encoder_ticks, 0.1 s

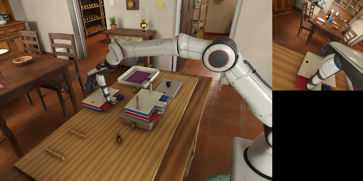R joints 1 39 60 -10 50 -4, 868 33 70, 2 14 -99, 99 -14 0, 136, tips 22 -14 176, 30 146 178, 6 147 178, -18 148 173, -39 144 148. Torso joints 379. Base. Camera 302 627 566, 41 -75 -52, -89 -46 -5
2054,2497,2733,1934,2612,1998,136,22,-14,176,30,146,178,6,147,178,-18,148,173,-39,144,148,379,0,0,2048

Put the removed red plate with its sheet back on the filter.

2054,2501,2750,1942,2588,2004,120,21,-2,177,30,134,178,6,137,178,-18,137,173,-39,135,152,379,0,0,2048
